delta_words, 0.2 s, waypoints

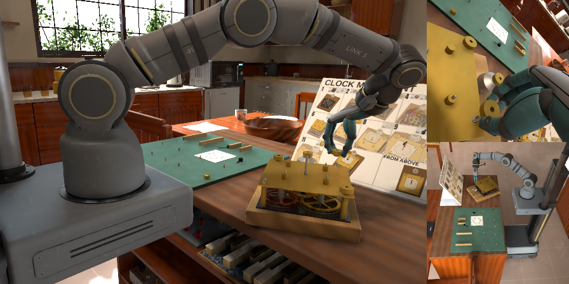R 285 199 680, 0 100 0, -50 0 87, 16, tips 13 25 104, 20 55 105, 5 53 105. Base. Camera 323, 0 26 97, 100 -1 0

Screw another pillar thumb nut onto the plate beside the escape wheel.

R right 2 down 10 tipaway 0 close 14t502516495i499491497m500494498 B500500500
